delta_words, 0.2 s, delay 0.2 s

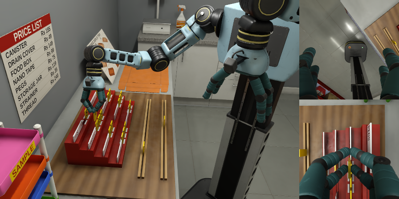R -207 544 821, -1 92 -39, -100 1 5, 0, tips 19 -5 131, 19 8 131, -19 9 131, -19 -8 131. L 209 282 473, 0 100 0, -73 0 68, 112, tips 19 66 131, 19 -66 131, -19 -66 131, -19 66 131. Base. Camera 774, 2 51 86, 100 -4 0

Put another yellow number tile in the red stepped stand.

R left 61 down 19 away 26 tipaway 0t500502499i500495498m500496499r500504498 L tipaway 0 B500500500
